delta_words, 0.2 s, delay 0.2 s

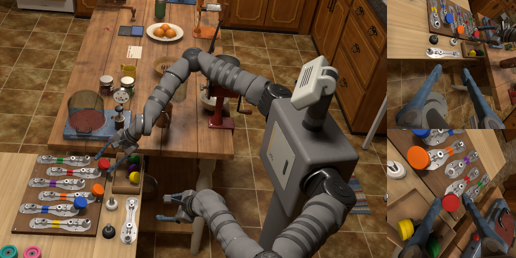R -242 1317 1304, -59 80 -6, -75 -52 42, 56. L 10 1224 1010, -52 70 48, 27 -40 87, 53. Camera 1346, 6 65 76, 100 -9 0

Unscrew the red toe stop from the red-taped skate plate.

R down 3 away 1 tipnear 34 cw 51 tipright 2 L right 0
